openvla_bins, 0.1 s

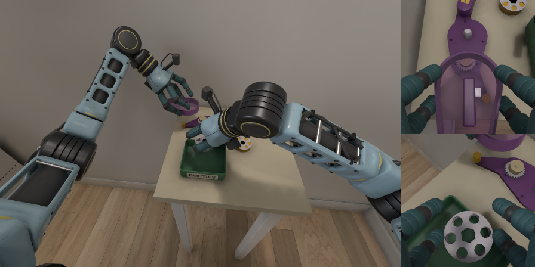R 7 4 467, -39 18 90, 78 -45 43, 47, tips 19 -32 131, 19 32 131, -19 33 131, -19 -33 131. L -53 -102 557, 64 58 50, -11 71 -70, 51, tips 19 33 131, 19 -33 131, -19 -38 131, -19 38 131. Base. Camera 413, 0 -70 -71

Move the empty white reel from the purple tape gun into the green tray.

128 128 128 128 128 128 109 128 128 128 128 128 128 128 127 128 128 128 128 128 128 128 128 128 128 117 128 128 128 128 128 128 128 128 128 128 128 128 128 128 128
